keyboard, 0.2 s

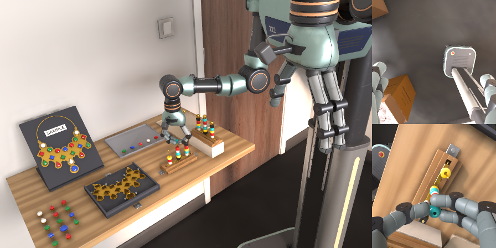R -84 640 983, 0 100 0, -93 0 37, 5, tips 0 -14 129, 12 4 130, -12 13 131. L 163 244 427, 0 100 0, -29 0 96, 126, tips 0 75 145, 12 -74 147, -12 -74 147. Base. Camera 739, -4 49 87, 100 8 0

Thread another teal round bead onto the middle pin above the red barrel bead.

R> f7 s1 x5
